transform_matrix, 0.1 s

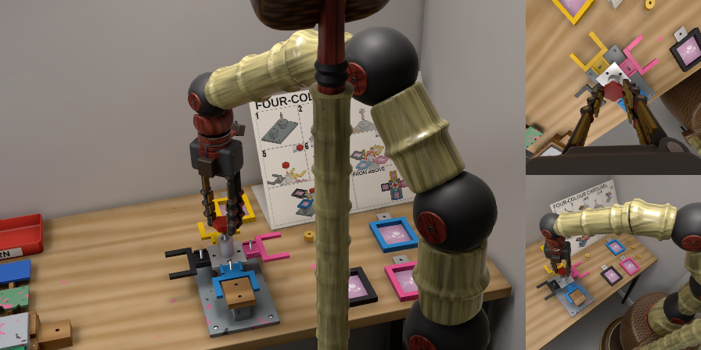R 451 326 156, -1 0 -100, -54 -84 1, 39. Camera -799 341 1059, 84 -7 -54, -11 -99 -5
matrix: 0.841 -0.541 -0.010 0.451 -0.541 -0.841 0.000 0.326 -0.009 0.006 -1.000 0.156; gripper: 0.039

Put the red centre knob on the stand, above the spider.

matrix: 0.841 -0.541 -0.005 0.451 -0.541 -0.841 0.004 0.326 -0.006 -0.001 -1.000 0.153; gripper: 0.030
